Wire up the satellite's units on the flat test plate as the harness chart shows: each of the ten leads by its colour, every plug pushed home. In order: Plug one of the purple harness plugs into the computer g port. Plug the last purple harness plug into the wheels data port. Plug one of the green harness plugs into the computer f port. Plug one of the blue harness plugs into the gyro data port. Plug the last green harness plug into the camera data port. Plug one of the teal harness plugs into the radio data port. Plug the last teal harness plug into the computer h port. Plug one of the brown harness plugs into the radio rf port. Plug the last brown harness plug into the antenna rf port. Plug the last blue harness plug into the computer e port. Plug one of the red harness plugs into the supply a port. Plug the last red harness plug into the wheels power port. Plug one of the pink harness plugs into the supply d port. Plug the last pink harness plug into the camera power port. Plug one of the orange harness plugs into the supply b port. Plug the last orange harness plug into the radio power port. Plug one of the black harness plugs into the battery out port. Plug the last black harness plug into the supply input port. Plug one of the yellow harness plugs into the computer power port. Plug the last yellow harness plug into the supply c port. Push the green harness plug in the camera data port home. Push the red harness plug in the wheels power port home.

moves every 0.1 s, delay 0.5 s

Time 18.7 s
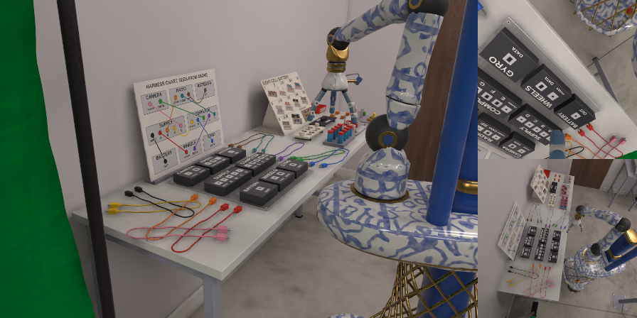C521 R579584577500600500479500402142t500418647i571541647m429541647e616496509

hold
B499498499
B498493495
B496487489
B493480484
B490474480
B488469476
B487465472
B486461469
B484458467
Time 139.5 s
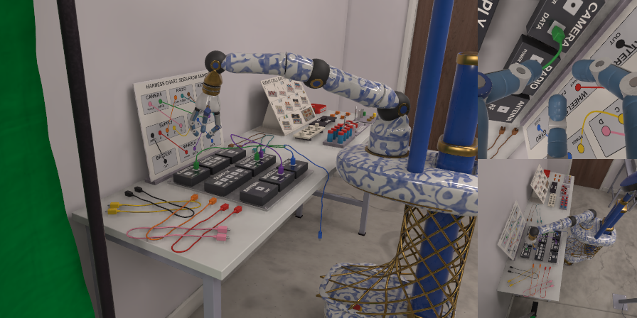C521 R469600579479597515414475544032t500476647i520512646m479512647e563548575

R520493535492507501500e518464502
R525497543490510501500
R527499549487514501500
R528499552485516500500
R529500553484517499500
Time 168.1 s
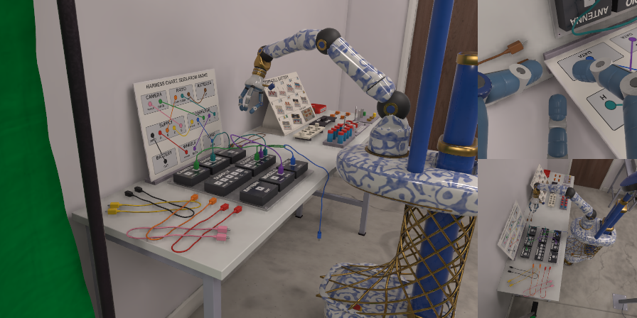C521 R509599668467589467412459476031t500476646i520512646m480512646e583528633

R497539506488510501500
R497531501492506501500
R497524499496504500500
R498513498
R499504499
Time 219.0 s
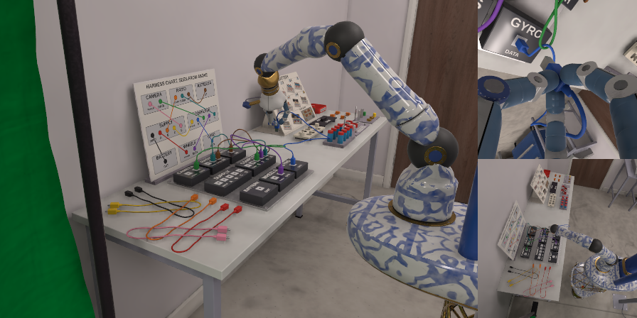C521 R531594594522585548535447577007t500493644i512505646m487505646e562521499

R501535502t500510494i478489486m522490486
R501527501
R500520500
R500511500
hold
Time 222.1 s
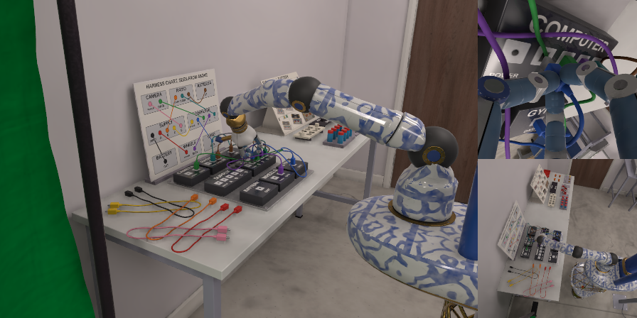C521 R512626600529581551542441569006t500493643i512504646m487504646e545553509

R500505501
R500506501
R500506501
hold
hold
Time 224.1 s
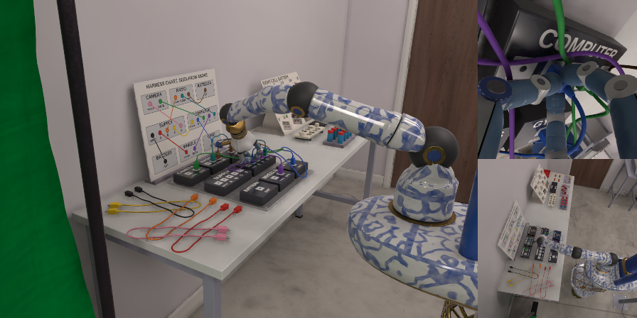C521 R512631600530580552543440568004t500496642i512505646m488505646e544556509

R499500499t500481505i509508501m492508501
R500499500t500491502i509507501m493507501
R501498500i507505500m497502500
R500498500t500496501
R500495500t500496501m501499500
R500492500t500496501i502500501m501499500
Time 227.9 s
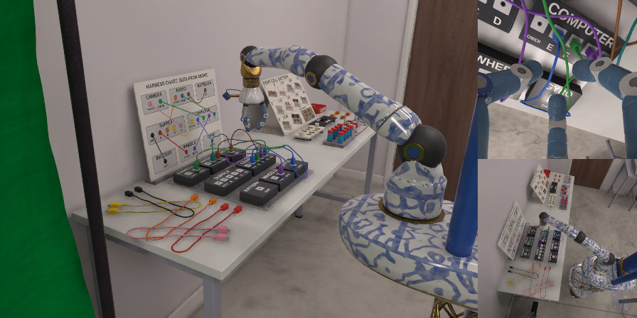C521 R510600600503600506553494585031t500477647i521512647m480512646e557541532

hold
hold
R498496491501496499500
R496492481502491498500
R494493471503486496500
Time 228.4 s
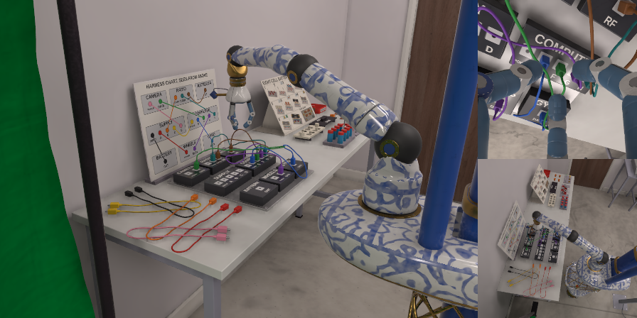C521 R500600606503600505553494585031t500477647i521512647m480512646e547541538

R493498467503482495500
R493500464503478494500
R493499463503476492500
R492499464503476491500
R492500467503475491500
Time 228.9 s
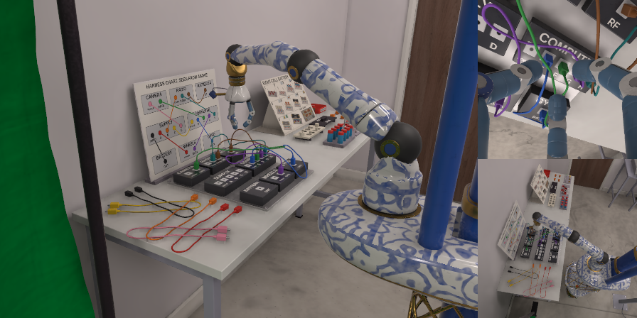C521 R499598602504600507547492588031t500477647i521512647m480512646e547536533

R493500469503475491500
R494499470502476490500
R494499471502476489500
R494500472501476488500
R494500472501477488500
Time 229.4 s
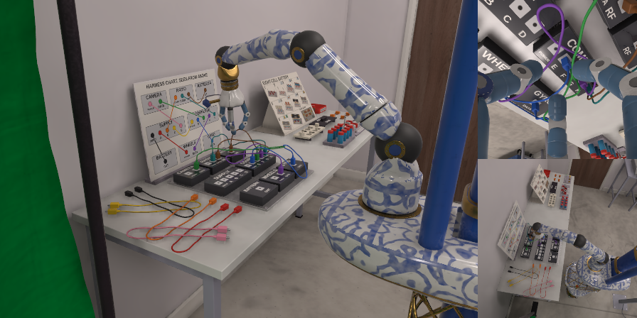C521 R496598584511598517507482598031t500477647i521512647m480512646e546523516

R494500473501477488500
R494500473500477487500
R494501474499477486500
R494502474499478486500
R494502474499478486500
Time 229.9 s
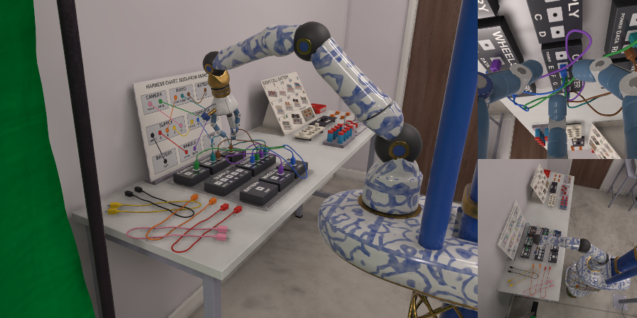C521 R493598568519594528458482589031t500477647i521512647m480512646e545518505

R494503474499478485500
R495504474499479485500
R495504474498480485500
R495505474498479484500
R494507474497479483500
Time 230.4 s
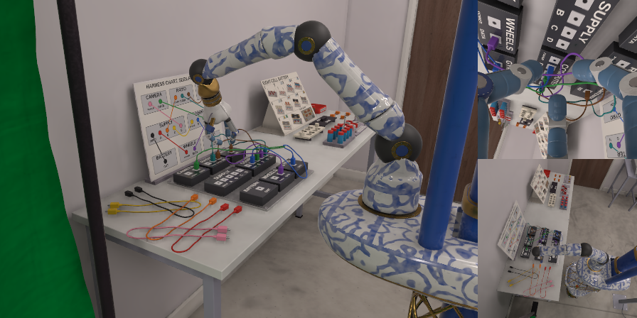C521 R490598555526589537424495565031t500477647i521512647m480512646e544518497

R494509474497480482500
R494511474497481482500
R494513475497482482500
R495515475496482482500
R495518476496482481500
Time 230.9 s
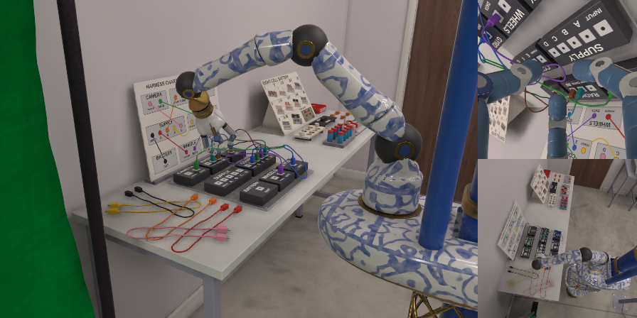C521 R487600540533581548406523526031t500477647i521512647m480512646e540520490

R496522477496482481500
R495526479495483481500
R496531481495484480500
R497534485495485481500
R498535490495487483500
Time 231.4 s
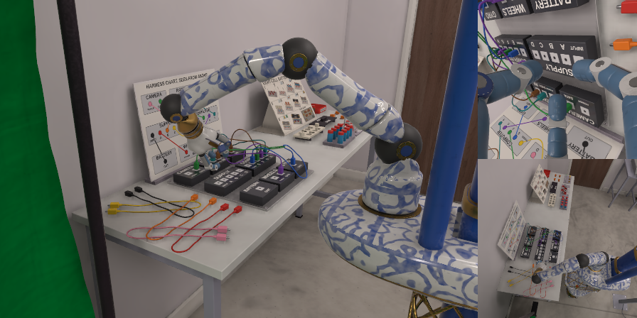C521 R484606526540572557416554490031t500477647i521512647m480512646e534528485

R499533494496489486500
R501528499497493491500
R503521502498496495500
R502512503499498498500
hold
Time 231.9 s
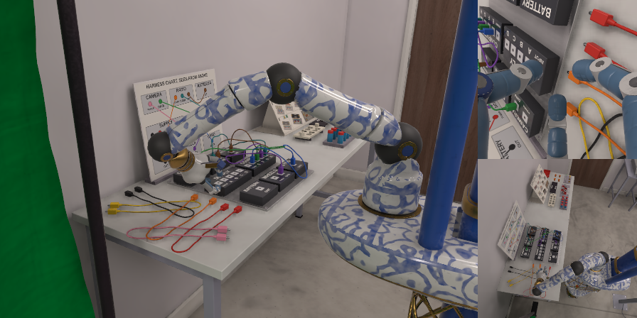C521 R482619516545563564445576464031t500477647i521512647m480512646e525542479

hold
hold
R506503508
R511508515
R512512516
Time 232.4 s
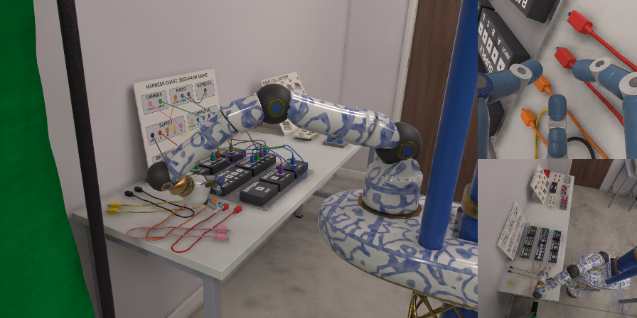C521 R483634515547557567467582453031t500477647i521512647m480512646e521553479

R509514513500501500500
R506513509
R503510505
R502506502
hold
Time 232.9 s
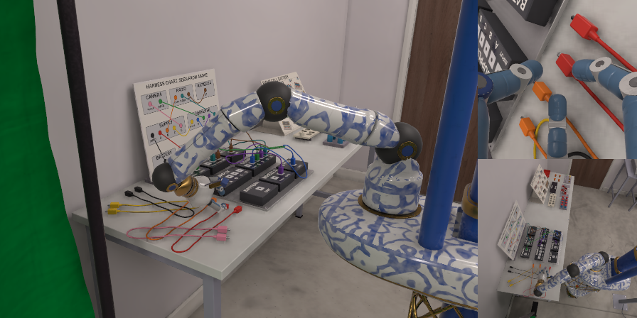C521 R486636519547557567467582453031t500477647i521512647m480512646e521551480

hold
hold
R500501500t500506500i495498500m504498500
R500502500
R500502500t500506500i495498500m504498500
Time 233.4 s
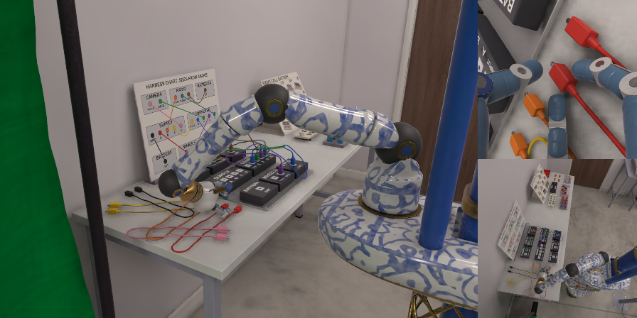C521 R488641522548557567467582453031t500477647i521512647m480512646e520553482

R500502500t500506500i495498500m504498500
R500502500t500506500i495498500m504498500
Rt500506499i495498500m504498500
R500501500t500501499i499500499m501501500
Rt500503498i495499497m505499498
Rt500505497i491497495m509497495
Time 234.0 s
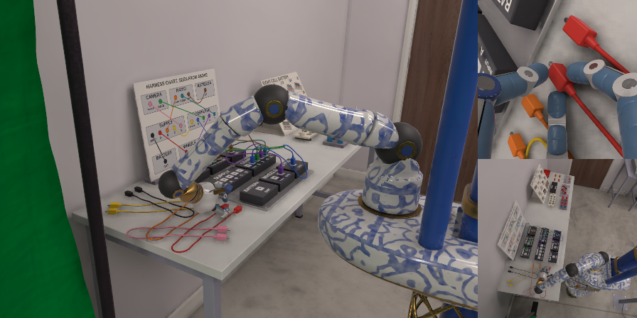C521 R488642522548557567467582453020t500483647i516509647m483509646e520553482

Rt500507496i489495494m511496494
R500497500
R500494500t500504498i489496495
R500491500
R500488500
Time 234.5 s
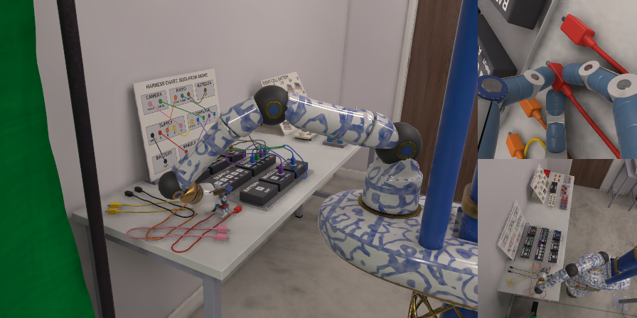C521 R488643522547557567467582453011t500489645i513506646m485506646e520554482

R501486500m510497496
R501485500
R500490500
hold
Ri488497494
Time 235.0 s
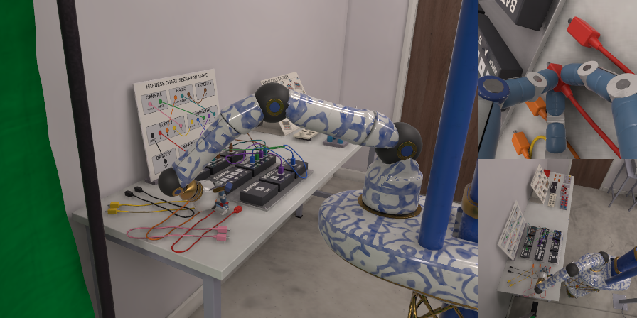C521 R488640522547557567467582453008t500492644i513505646m486506645e521552482

hold
R500498501t500505498i486496493m513495494
R500487501497500502500t500510495i480492488m519492489
R501474502493500505500t500511494i479491486m520491487
R502465504489500508500i478491486m520491487
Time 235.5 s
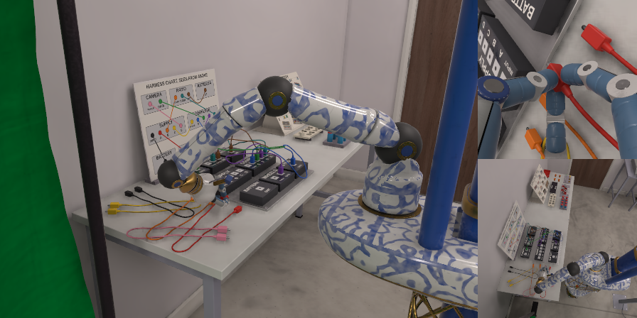C521 R488635522547557567467582453008t500492644i513505646m486506646e522549482

R501461507484500510500
R501460512481500512500t500509495m520492488
R502462517479500514500
R503467522477500515500
R503474527477499515500
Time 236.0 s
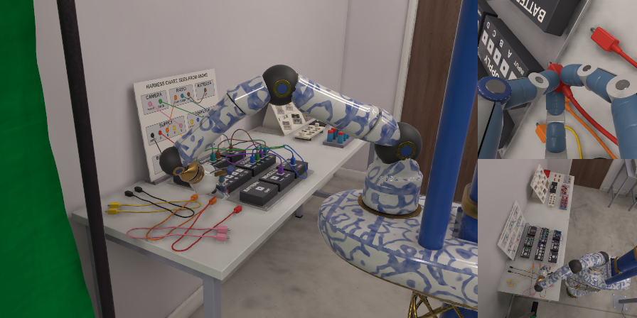C521 R488628523544564563463577448007t500493644i512505645m487505645e525542484

R502482532477499515500
R502488535477500515500
R502495537477500515500
R502501538477499515500
R503507539477499516500
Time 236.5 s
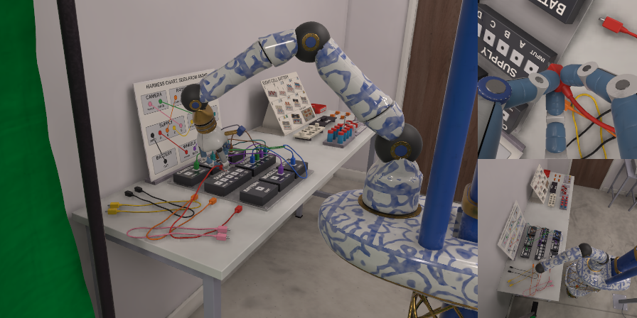C521 R488610530524591533449541425006t500493644i512505645m487505645e543518498

R503514538478500516500i478492486m521493488
R502523533479500515500
R502531527480500514500
R502534518484500512500
R501533509488500509500
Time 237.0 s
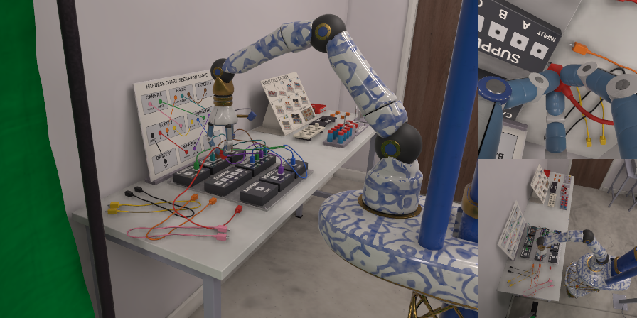C521 R488606546500600497445497417006t500493644i512505645m487505645e558514517

R500528503493500505500
R500522501
R501512499
hold
Ri477493486
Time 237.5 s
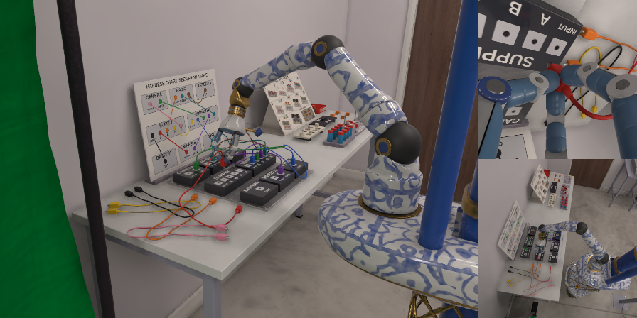C521 R488618560476589462451455425006t500494644i512505645m487506645e564528541

hold
hold
R500500500t500508495m522494487
hold
R500500501500499501500
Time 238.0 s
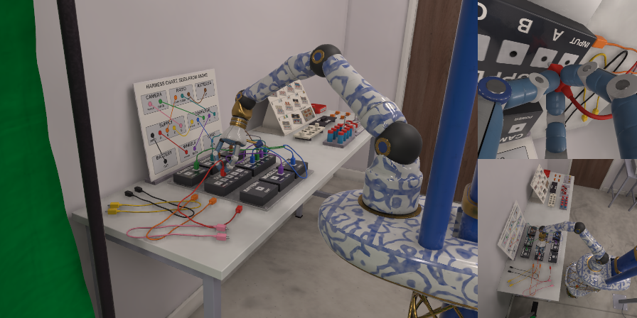C521 R488627561472585456453448428006t500494644i512505645m487506645e565534547

R501501502500498502500t500507496
R502503502500497503500i476493485
R502503501
R501502500
R500502500
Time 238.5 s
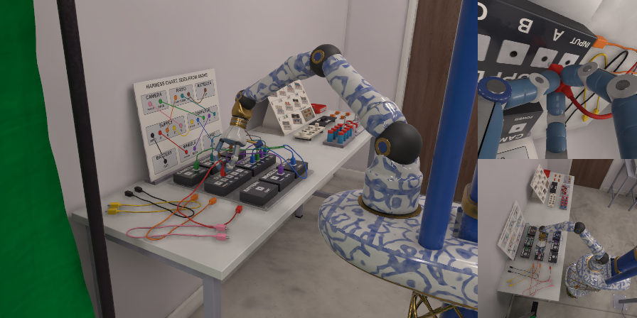C521 R488627561472586456454448428006t500494643i512505645m487506645e564534547

R500503500
R500504500
R500505500i477493486
R500507500
R500508500
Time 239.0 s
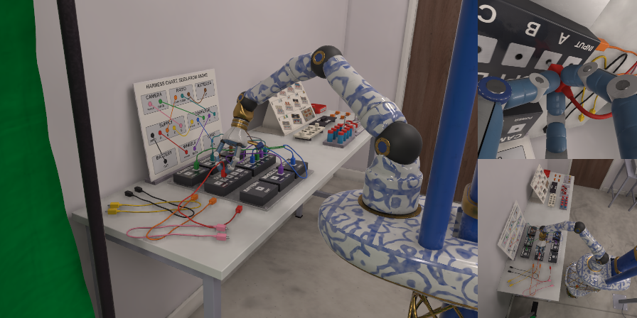C521 R489628562471585456457447427006t500494644i512506645m487506645e566536548

R500509500t500506497
R499509500
R499507500m522493488
Rt500505498
Ri476492485
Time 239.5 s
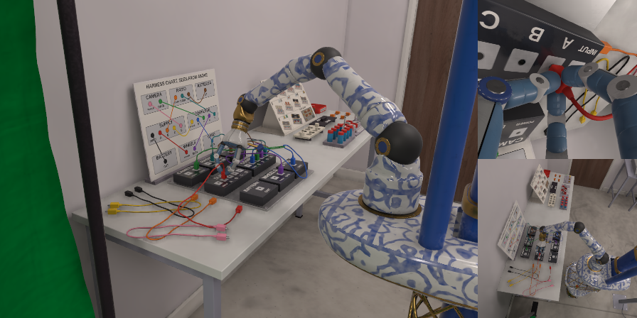C521 R489630562470585456457447427006t500495643i511506645m487507645e565537549

hold
Rt500503498i483494490m516494492
R499503500t500501499i495498498m505498498
R500501500t500499500i501500500m499500500
R500501500t500498500m499500500
R499500500t500498500i501501500m499501500
Rt500497500i501501500m499501500
R500499500t500490501i505503500m495504500
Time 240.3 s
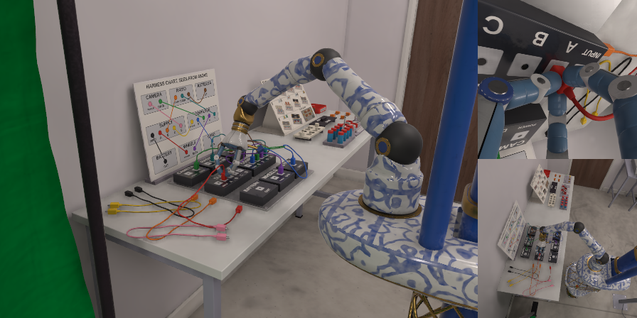C521 R489631562470584455457446427006t500495643i512507645m487508645e565538549

R500498500t500487502i508505500m493504500
R500496500t500488503m495503501
R500494500t500492502i503502501m498501501
R500491500i500500501
R500487500
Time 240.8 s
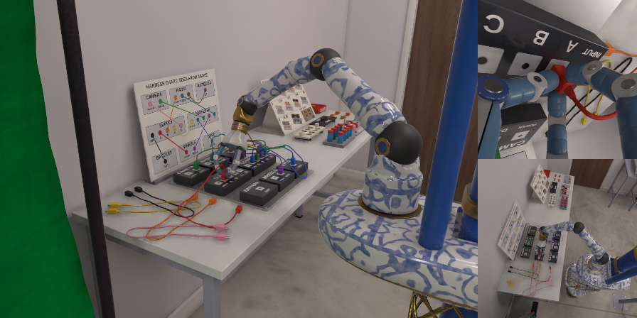C521 R489631562471585456457447427013t500492643i515508646m484509646e565537549

R500483500501500499500
R500480499505500497500
R500476499510500494500
R499470498514500491500
R499466498516500489500
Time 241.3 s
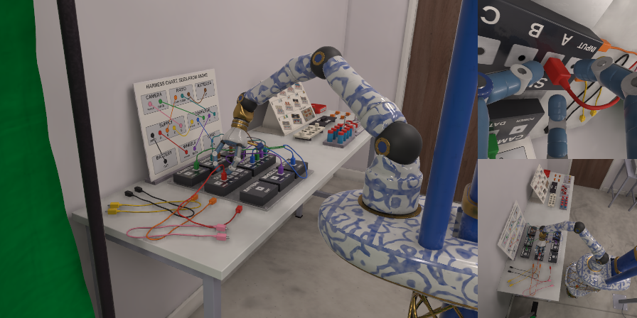C521 R489629562471585456457447427032t500478646i522512647m479512647e565536549

R499465498516500488500
R499466498516500488500
R499470498515500490500
R499475496512500492500
R501483487508499494500
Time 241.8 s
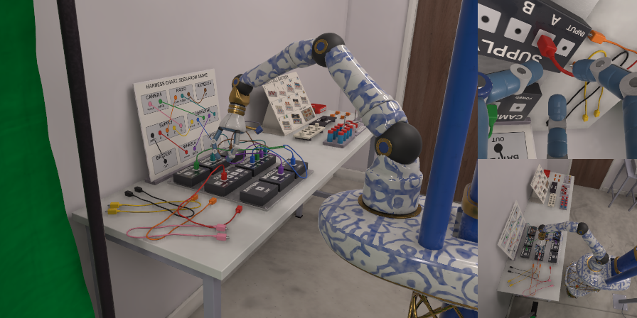C521 R489615562479593470453464420031t500477646i521512647m479512647e564526540

R503490475507498496500
R505495461510497496500
R507498451514496495500
R508500445518496493500
R508502443520495492500
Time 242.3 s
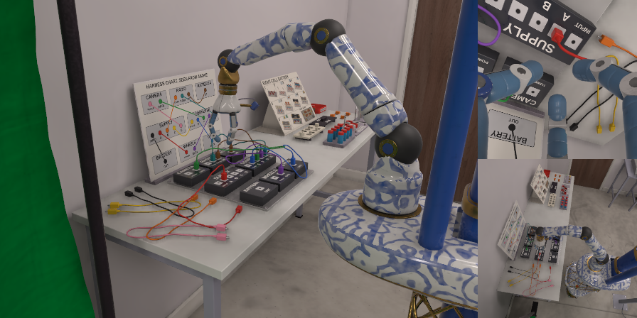C521 R489600562495600494449492414031t500477646i521512647m479512647e560517525

R507508443521494491500
R506516446522495490500
R505528452522495489500
R504539461521495489500
R503545472518496490500
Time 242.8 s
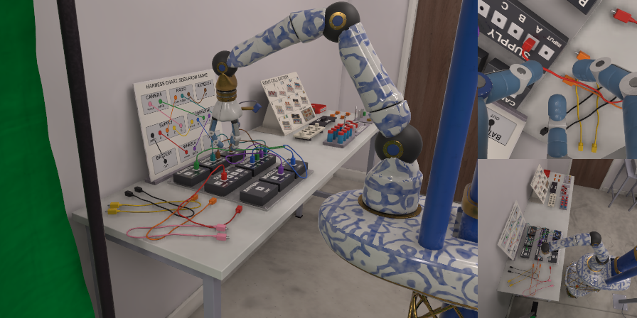C521 R492598541503599517454516413031t500477646i521512647m479512647e563507507

R502546482515497492500
R501542490512498494500
R501536495508498495500
R501529500505498497500
R502521503
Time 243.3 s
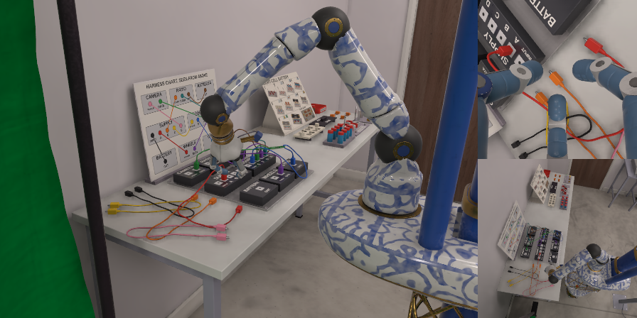C521 R496609515516582555470557423031t500477646i521512647m479512647e552510489

R502511502
R501503501500500500500
hold
hold
R503506508
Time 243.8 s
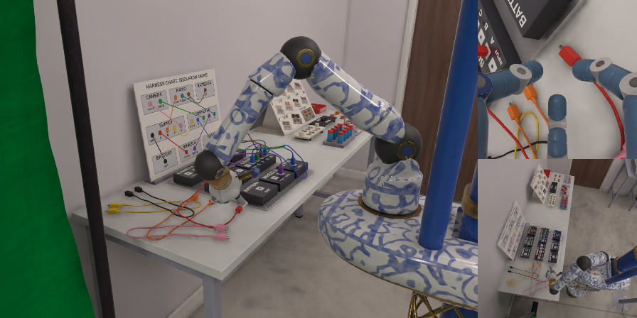C521 R497630511522567571480574436031t500477646i521512647m479512647e535526480

R505512516
R505515516500501500500
R504516512
R503514508
R502511504
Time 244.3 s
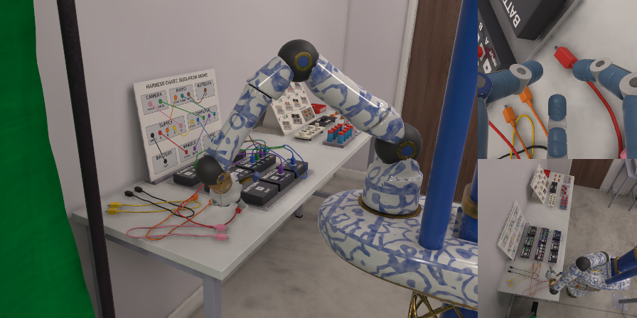C521 R498633512522567571480574436031t500477646i521512647m479512647e534528480

R501506501
hold
hold
R500501500t500502500i497499500m502499500
R500502500t500504500i495498500m504498500
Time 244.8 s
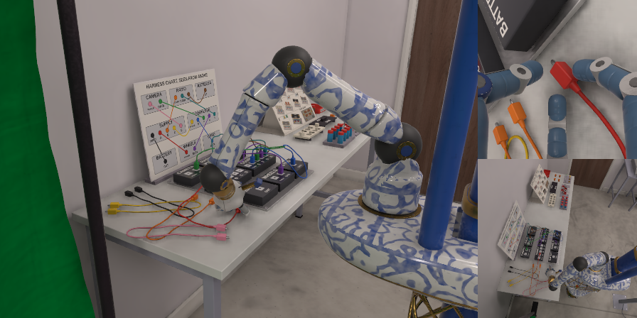C521 R500641518523567571480575437031t500477646i521512647m479512647e531531483

R500502501t500504500m504498500
R500502501t500504500i495499500m504498500
R500502501t500504500i495499500m504499500
R500502500t500504500i496499500m504499500
Rt500504500i496499500m504499500
Rt500504500i500502500m500502500
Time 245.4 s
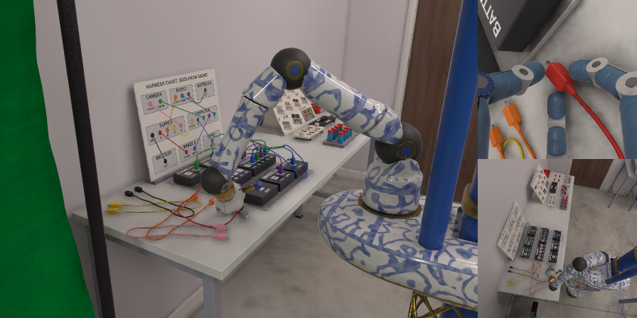C521 R500642518523567571480574436025t500480646i518509646m482510646e530532482

Rt500504500
Rt500500499i497501499m503501499
R500498500t500502499i493498498m507498498
R500495500t500505497i489496496m511496496
R500491501t500507497i488495494m512495494
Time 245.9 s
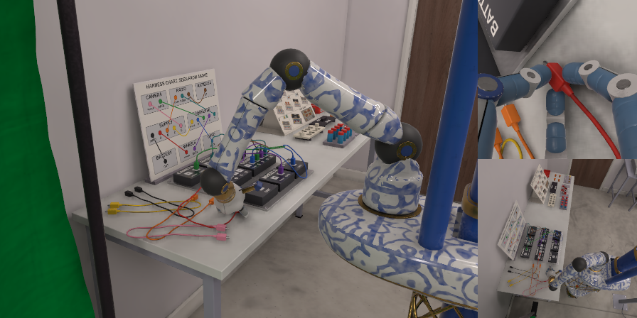C521 R500643518523567571479574436015t500485646i514506647m485506646e530533482

R501488500
R501486500t500503498i488496494
R500485500
R500490500
Rm512496495
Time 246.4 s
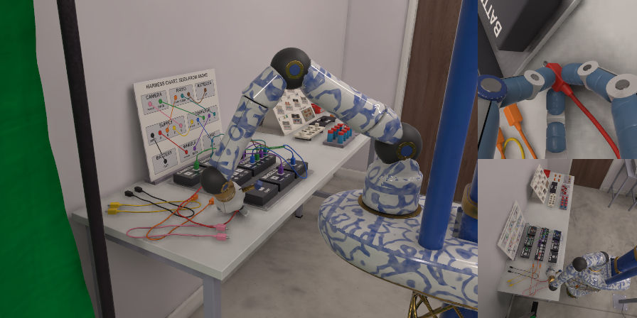C521 R500642518523567571480574436011t500489645i513505646m486506646e530532483

hold
hold
R500486501498501502500t500507497i482494490m517493490
R501472502496502505500t500510495i478491487m522491487
R504461504493503510500i478491486m522491486
